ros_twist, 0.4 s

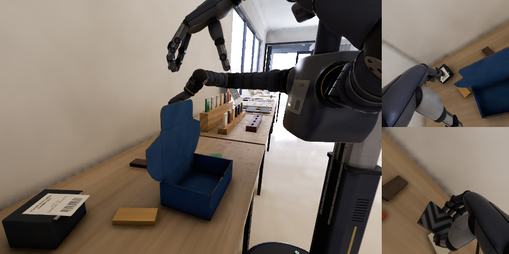R 586 -156 1024, 2 -1 -100, 99 -13 2, 50, tips 15 14 124, 21 78 125, 4 78 126, -13 76 121, -28 74 110. L 446 265 1247, 0 0 -100, -99 12 0, 96, tips 15 12 123, 21 -106 124, 4 -106 125, -13 -107 122, -28 -104 102. Base. Camera 414 722 1228, 11 -96 -26, -99 -12 0

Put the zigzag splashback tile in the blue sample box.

right_twist: {linear: {x: -0.214, y: 0.085, z: 0.015}, angular: {x: 0.00, y: 0.00, z: 0.02}}
right_gripper: {position: 0.035}
right_thumb: {thumb_x: -0.005, thumb_y: -0.001, thumb_z: 0.000}
right_index: {index_x: 0.000, index_y: 0.000, index_z: 0.000}
right_middle: {middle_x: 0.000, middle_y: 0.000, middle_z: 0.000}
right_ring: {ring_x: 0.000, ring_y: 0.000, ring_z: 0.000}
right_little: {little_x: 0.000, little_y: 0.000, little_z: 0.000}
left_twist: {linear: {x: 0.000, y: 0.000, z: 0.000}, angular: {x: 0.00, y: 0.00, z: 0.00}}
left_gripper: {position: 0.096}
left_thumb: {thumb_x: 0.000, thumb_y: 0.000, thumb_z: 0.000}
left_index: {index_x: 0.000, index_y: 0.000, index_z: 0.000}
left_middle: {middle_x: 0.000, middle_y: 0.000, middle_z: 0.000}
left_ring: {ring_x: 0.000, ring_y: 0.000, ring_z: 0.000}
left_little: {little_x: 0.000, little_y: 0.000, little_z: 0.000}
cmd_vel: {linear: {x: 0.000, y: 0.000}, angular: {z: 0.000}}
